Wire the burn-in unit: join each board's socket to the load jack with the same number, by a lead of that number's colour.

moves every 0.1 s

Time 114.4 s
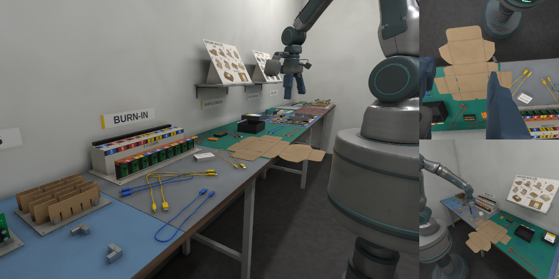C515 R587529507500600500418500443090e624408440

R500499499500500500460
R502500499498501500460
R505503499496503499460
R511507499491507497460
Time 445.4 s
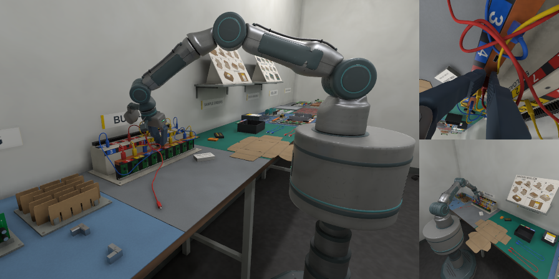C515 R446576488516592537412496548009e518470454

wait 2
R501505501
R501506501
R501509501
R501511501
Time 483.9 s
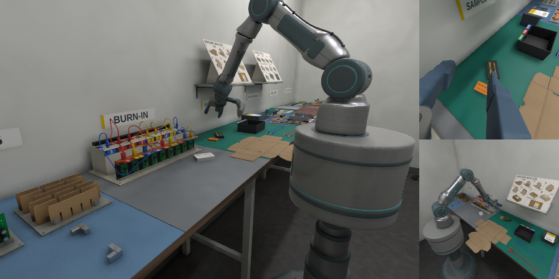C515 R513560583496564577597522487064e556441495

R522514555505488487500
R518518548504490489500
R512524537503492491500
R507529528502493493500
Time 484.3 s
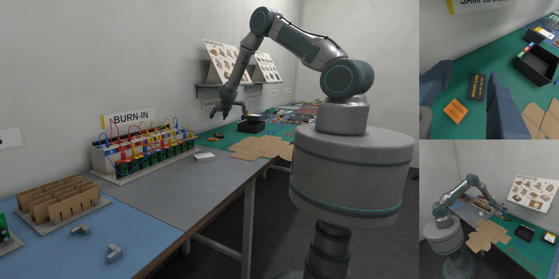C515 R521568604494561579600506503067e560452508

R502532520501494494500
R500532516501496495500
R499528512501497497500
R500523509501497498500
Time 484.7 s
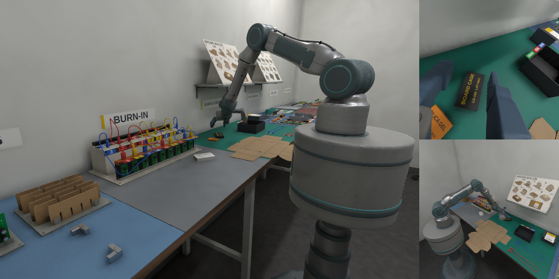C515 R521582612493560579599498510067e558465516

R501515506500498498500
R500508503500499499500
R499502501
R500500499
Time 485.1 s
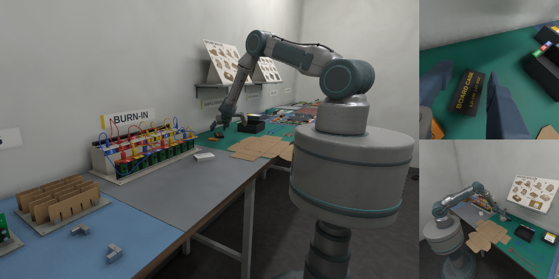C515 R521587614493561579599496512067e558470518

hold
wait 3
R499498498
R499498497
hold
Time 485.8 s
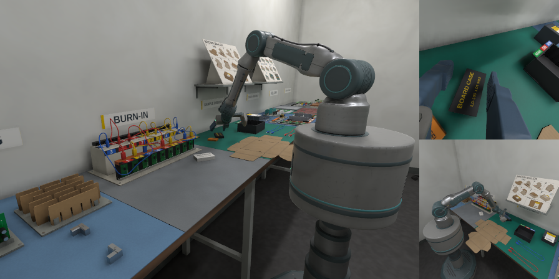C515 R520587613493560579599496512067e557470518

hold
hold
R499505498500499499500
R497512498499499498500
R498515498499499498500
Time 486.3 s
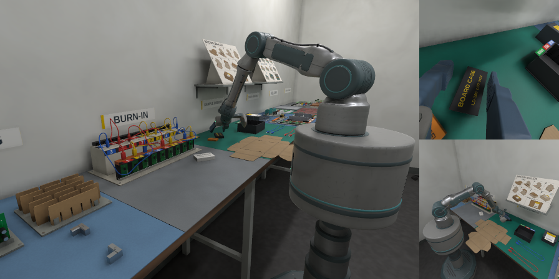C515 R520590613493561579599495513067e557472518

R500512498
R501508498
R501510498500500500486
R500510498499500500500
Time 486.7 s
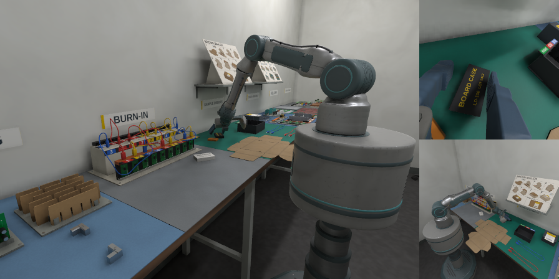C515 R519592613493560580599494513067e556475519

R499510498
hold
R499510498
hold
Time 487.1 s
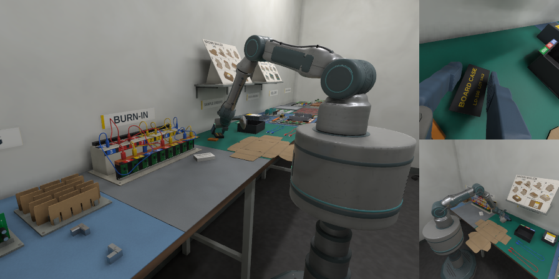C515 R519592613493560580599494513053e556475519

hold
R499505498498500500508
R499501498
R500498498
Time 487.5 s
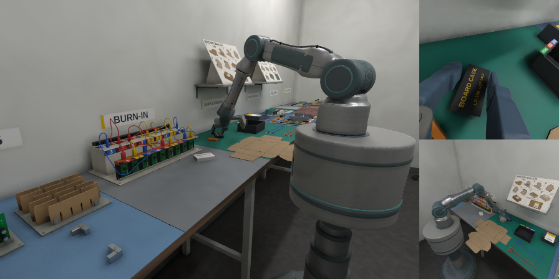C515 R519591613494561579599494513058e555474518

R503496499
R504495499
R504496500
hold
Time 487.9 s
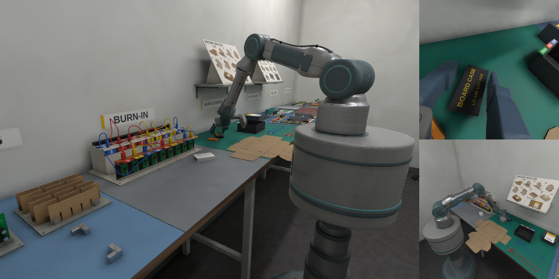C515 R520591614493561579599494513061e556473519

R501498499
hold
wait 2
R501500499
R501503498500500501500
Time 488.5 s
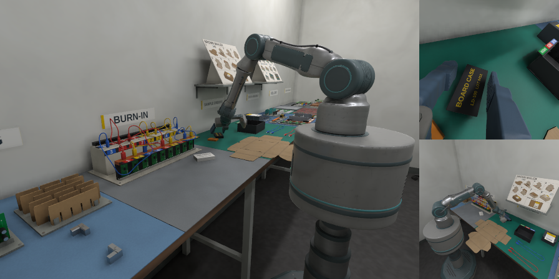C515 R520591614493561579599494513061e557473519

R501505498
R501505499
R501504499
R500503499
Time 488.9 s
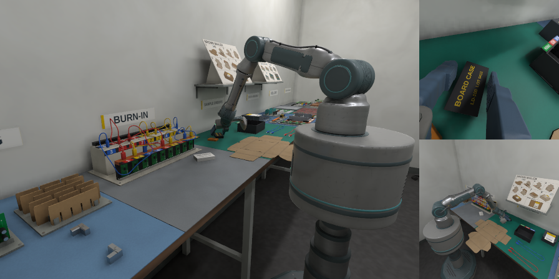C515 R520594614493562578599495513061e556475519

R500501499
hold
hold
R498498497500500500494
R495499497500500500487
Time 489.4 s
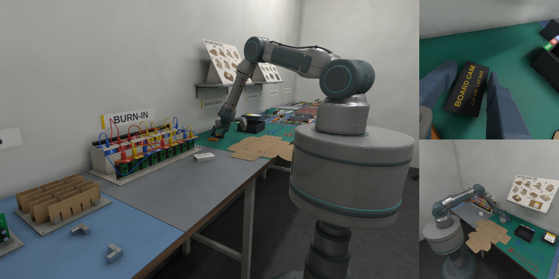C515 R520594614493562578599495513061e556476519

hold
hold
hold
hold
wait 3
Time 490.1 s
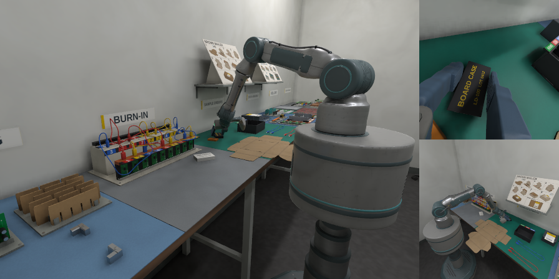C515 R519594613493562579599495513051e555476519

R501498499500503499500
R502497499501506499500
R503497499501509500500
R505496500501512500500
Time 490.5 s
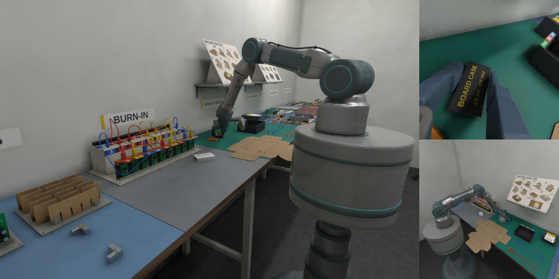C515 R520594613501561579600495503051e554477518

R505496500500515500500
R505497500500517500500
R506498500501518500500
R506498499501518500500
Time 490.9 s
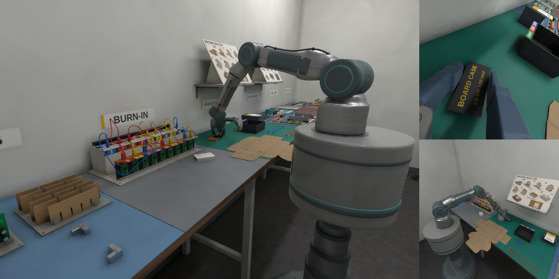C515 R522594614521561576597494478051e550482517

R506498499500518500500
R506498498500518500500
R505498498501517500500
R504499498501516500500
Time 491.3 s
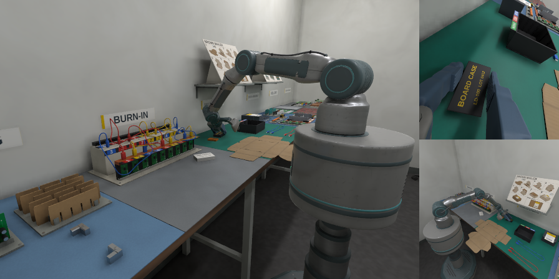C515 R524594614539561569589495454051e546489516

R504499499500514500500
R503500499500510500500
R502499499501505500500
R501499498501502500512
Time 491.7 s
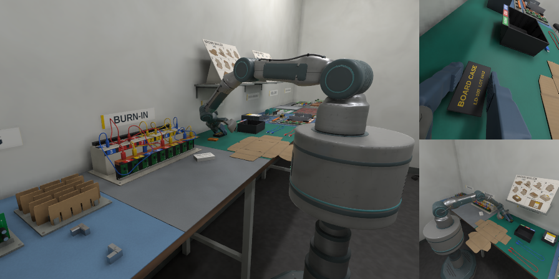C515 R525594614548561563582495443051e545497516

hold
hold
hold
hold
R502499498
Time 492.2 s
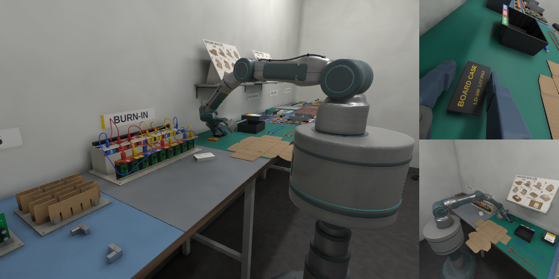C515 R525594613548561563582495443063e545497516

R503498497
hold
hold
hold
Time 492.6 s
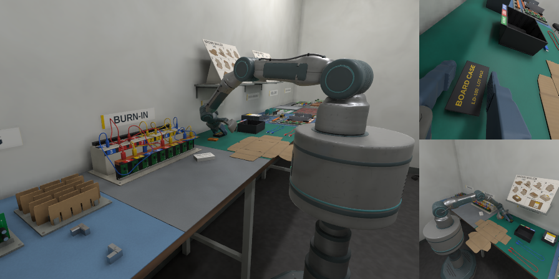C515 R525594613548561563582495443063e545496516

R500496499
R501492498
R502485496500502502500
R503479492500505504500
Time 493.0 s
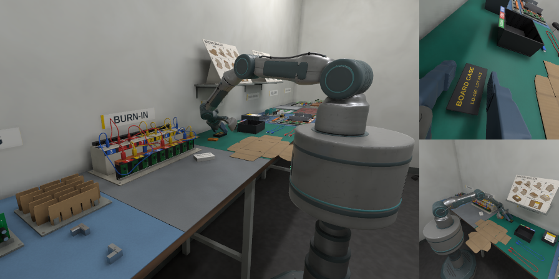C515 R526591612548562562581496441063e545494516

R507473485499511509500
R510469477499518514500
R515465468500525520500
R518464460499531523492
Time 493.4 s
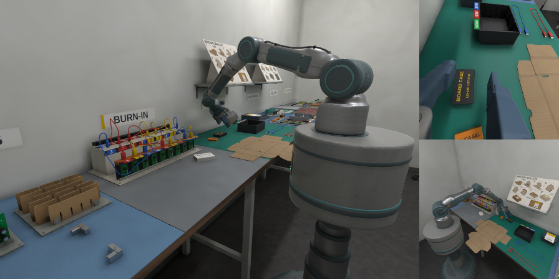C515 R530578602548573548560513421063e549476514

R520462454498534522500
R520460451496533520481
R520458450495530517500
R520455449494527515490
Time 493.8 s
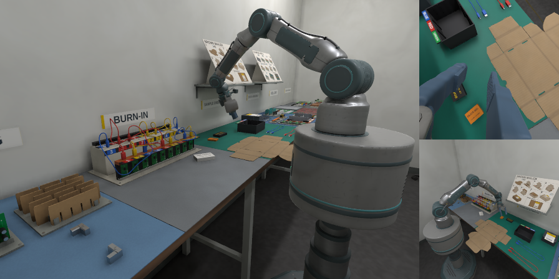C515 R539562582542588524515519403040e559452508

R519457448493526514500
R517460448493526514494
R515468448491527513500
R511477447490528513500
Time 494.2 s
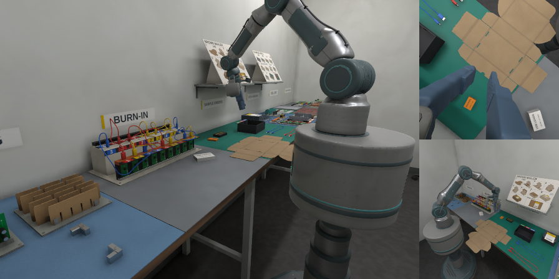C515 R545547561528596501476508403028e571433497

R507487447487531513500
R504494446485533512500
R502499446483534511500
R501501446481535510500
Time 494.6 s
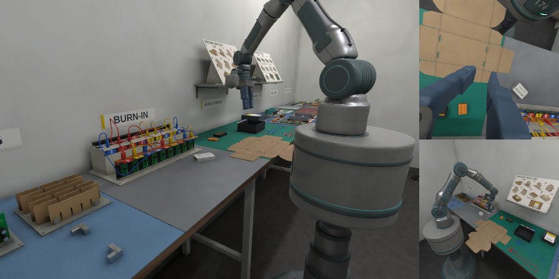C515 R547545539505596473435482426028e581425493

R501502446479536509500
R501501446478537508500
R500501446476537506500
R500500447474538505500
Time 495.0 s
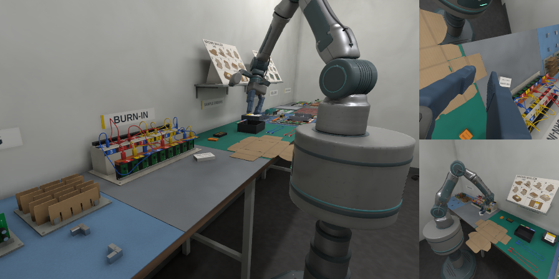C515 R547546517475582448411459479028e589422492

R500500449473538503500
R500499452473537501500
R500499458475533500500
R500499466478527500500
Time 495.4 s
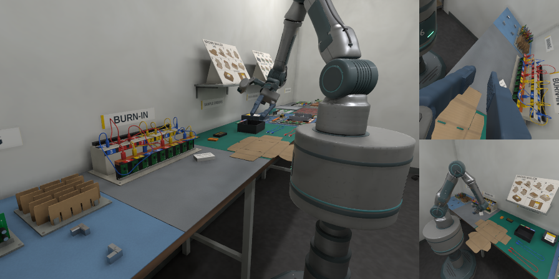C515 R547546499445561443417461540028e595422495

R500499477484518500500
R500499486490511500500
R500499493
R501499497499501499500
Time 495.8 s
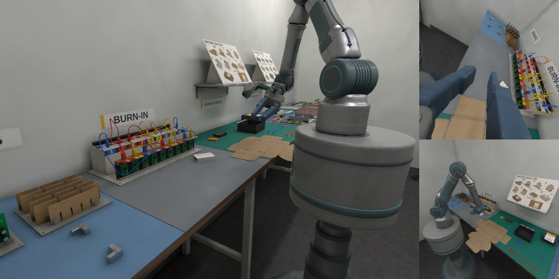C515 R547546494437553444424468556028e598424497

hold
R500499498
hold
B494494500
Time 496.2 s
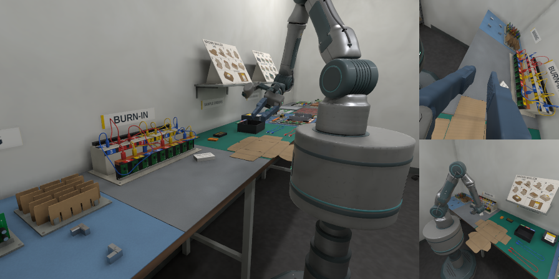C515 R547546494437554444423468556028e597423497

B484483500
R504498500500500501500 B474471500
B466463500
B461459500
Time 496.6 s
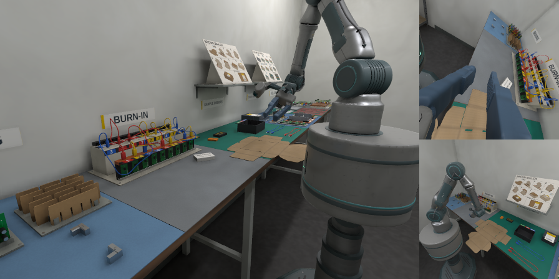C515 R564546498437553444423468556028e612423500

B461459500
B465462500
B472469500
B482480500
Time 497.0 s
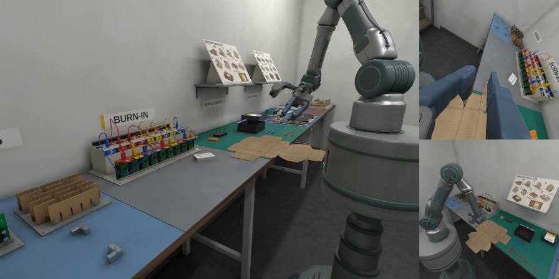C515 R584546503437553444423468556028e632424506

B492491500
B499493499
B501485499
B500472500
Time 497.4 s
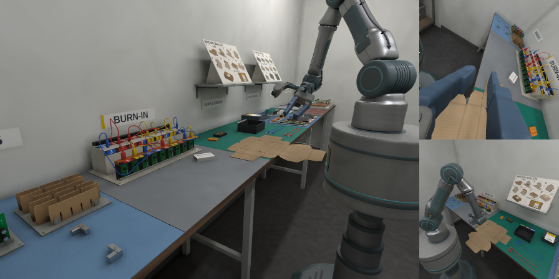C515 R587546506437554444423468556028e637424509

B499461500
B499452500
R501499499 B500444500
B500438500
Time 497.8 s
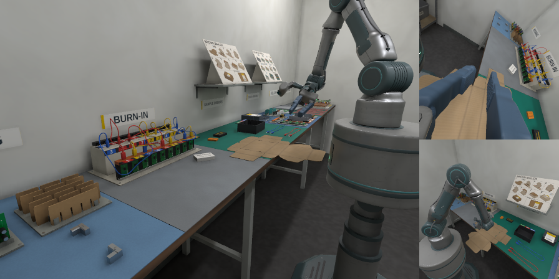C515 R599546524437554444423468556028e648424525

B499434500
B499432499
B499431499
B499433500
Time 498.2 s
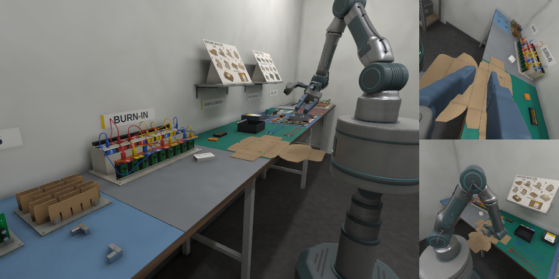C515 R616546548437553444424468556028e664424548

B499437500
B499442500
B500450499
B500459500
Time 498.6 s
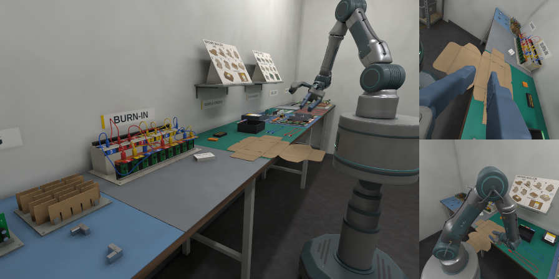C515 R629546568437553444424468556028e678423568

B500469500
B499479500
B500490500
B505493500
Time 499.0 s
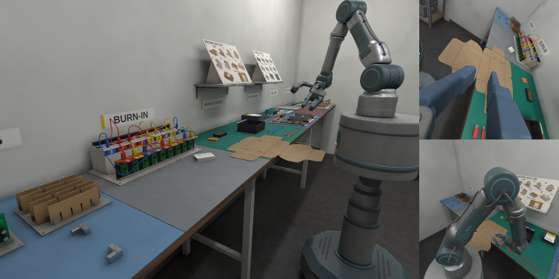C515 R634546574437553444424468556028e684423576

B514485499
B524472499
B532462499
B536457499
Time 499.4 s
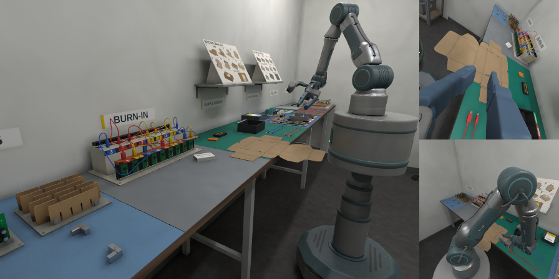C515 R631546590436553444424468556028e682424590

B536457499
B533460499
B528467499
B519478500
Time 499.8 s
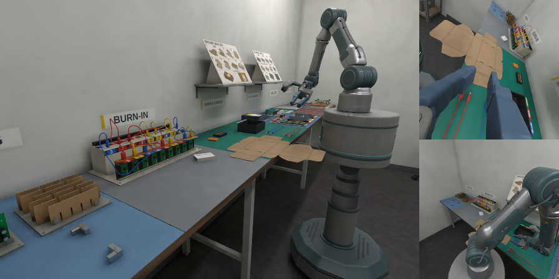C515 R630546611436553444424468556028e680423611

B508491500
hold
hold
hold
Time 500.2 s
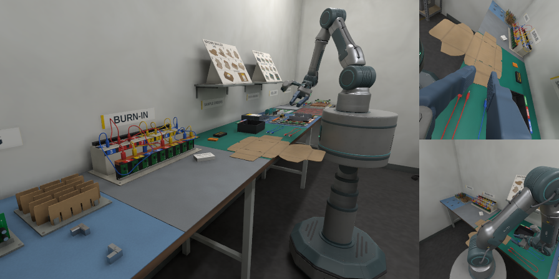C515 R629546611436554445424468556028e680423614

hold
hold
hold
hold
R500504498499500500500
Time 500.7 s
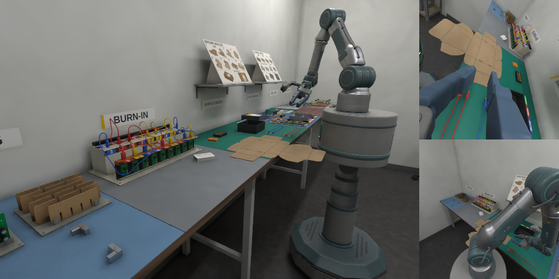C515 R629546612436553444424468556028e680424615

R500511498497500499500
R500522498494500498500
R501532498491499498500
R500542497489499498500
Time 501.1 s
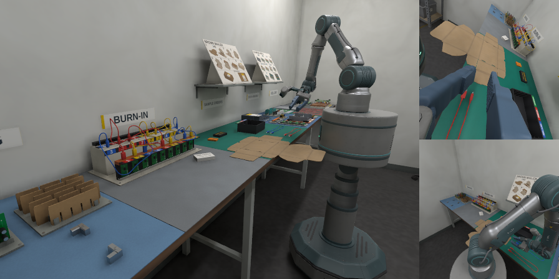C515 R629555612438550440423474558028e677432625

R500547496490499498500
R499548495491499497500
R499545494492499497500
R498540494494499498500
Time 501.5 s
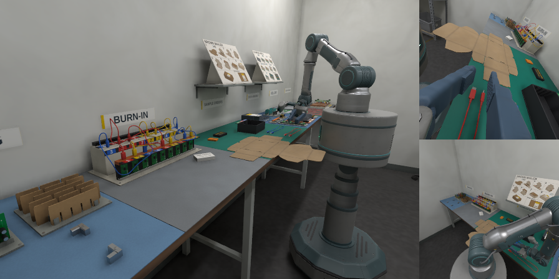C515 R629575610441542431421486560028e672455642

R498535495496499499500
R498528495498499499500
R499522496498499499500
R499514497499499499500
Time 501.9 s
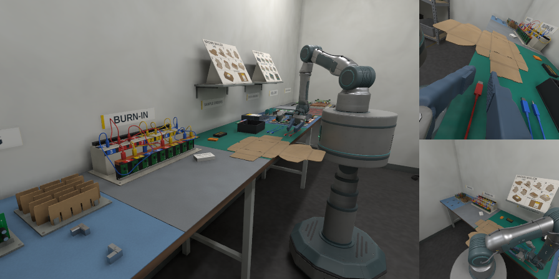C515 R628588609442539428420490559028e669469648

R500508498
R500503498
hold
hold
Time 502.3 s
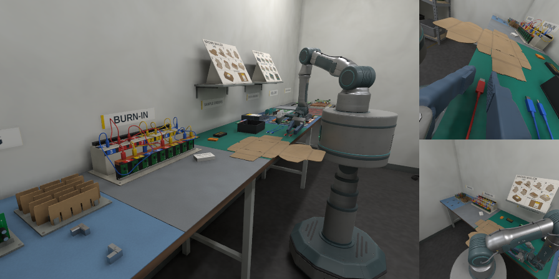C515 R628591608443539428420491559028e668471649

hold
R501500500
R502501501
R503502502
R503503501
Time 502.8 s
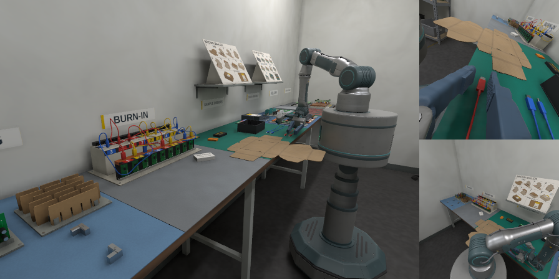C515 R629592609443539428420491559028e668472650

R502504500
R501504499
R500505499
R500505499
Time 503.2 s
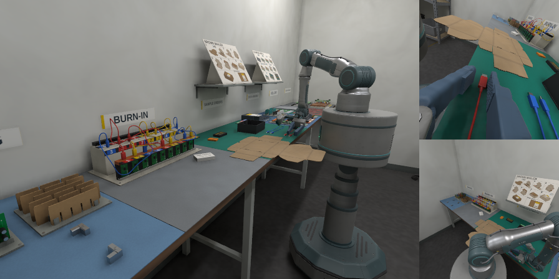C515 R629594610443539428420491559028e669474651

R500505499
R500505499
R500499499
hold
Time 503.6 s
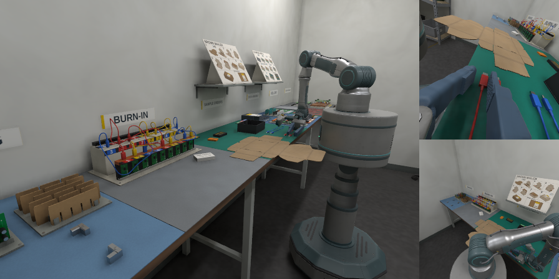C515 R629595609443539427420492559028e669475651

hold
hold
hold
hold
R499499498500501500500
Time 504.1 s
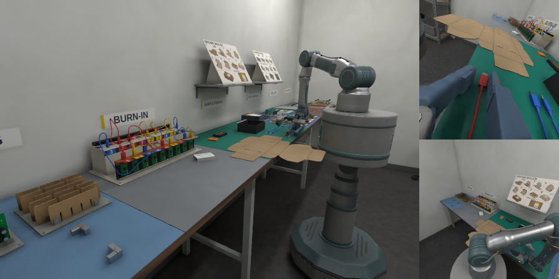C515 R629595609443539428420491559028e669475651

R499499497
R499499496
R500499496
R501499497
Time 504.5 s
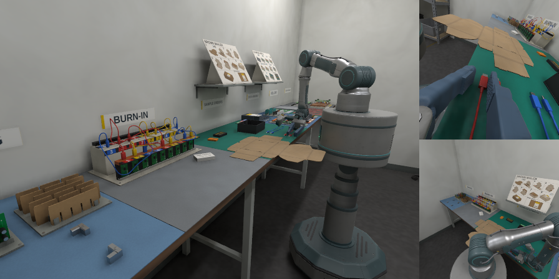C515 R629595609442539428420491559028e668475651

hold
hold
R500499499500500500472
hold
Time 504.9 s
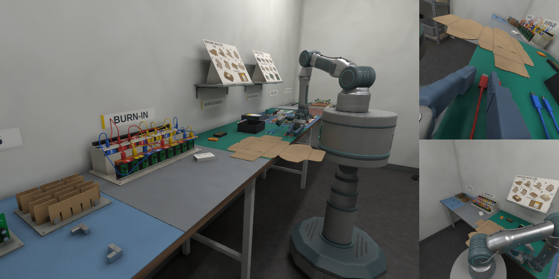C515 R629595609442539428420492560020e669475651

hold
hold
hold
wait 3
R500496499
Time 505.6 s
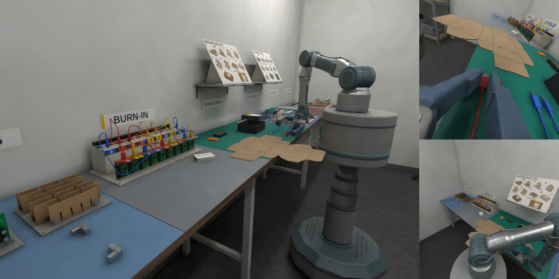C515 R629595609442539428420492560014e669475651

R500491499501499500500
R501481499502498500500
R500472500504495499500
R500459503508490499500
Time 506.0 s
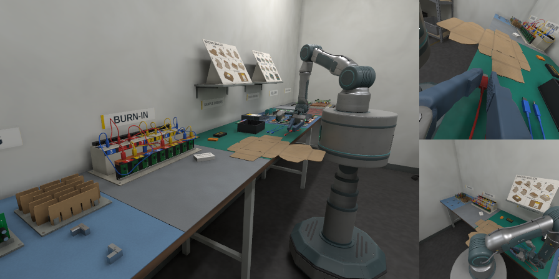C515 R629586609446543427417490555014e668467647

R499449506513485499500
R499441509519481498500
R498436511523478498500
R497433513527478498500
